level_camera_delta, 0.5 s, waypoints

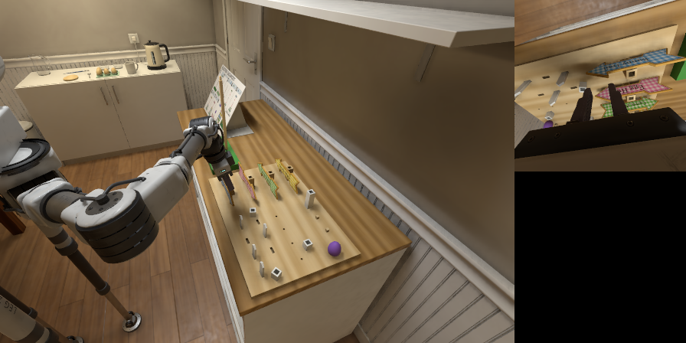R -93 543 621, 24 97 10, -37 0 93, 30. Base. Camera 1498, 0 62 78, 100 -1 0

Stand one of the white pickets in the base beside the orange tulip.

R541537411499500500503
